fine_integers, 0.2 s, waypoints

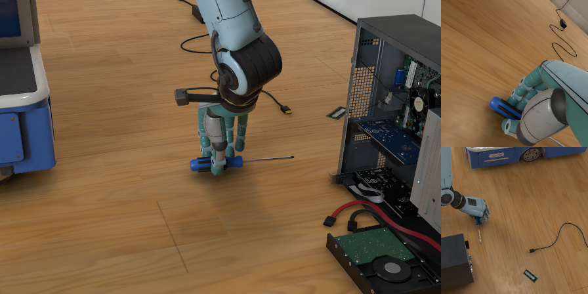R 373 546 29, 0 1 -100, -100 8 0, 21, tips 18 38 148, 25 76 149, 5 76 149, -15 73 144, -33 73 130. Camera 1283 237 573, -83 29 -47, 32 95 3
37334,54573,2870,-21288,23070,98,2059,1783,3754,14751,2484,7560,14909,476,7625,14910,-1493,7275,14402,-3295,7343,12968

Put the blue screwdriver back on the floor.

37345,54523,4817,-21299,23082,87,559,1882,5733,14088,2479,6420,14617,502,7030,14706,-1473,7196,14420,-3290,7337,12970
